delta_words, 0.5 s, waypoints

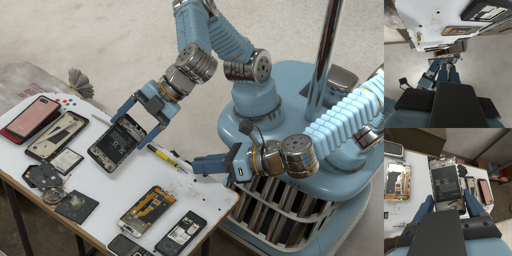R -129 1074 1009, -68 66 -31, -71 -52 47, 74. L 32 1075 908, -92 36 18, -31 -34 -89, 9. Camera 1192, 1 73 69, 100 -1 0

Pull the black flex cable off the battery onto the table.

R left 19 down 54 away 1 tipnear 10 cw 4 tipright 21 close 10 L right 9 down 53 near 2 tipaway 9 ccw 3 tipright 19 close 9
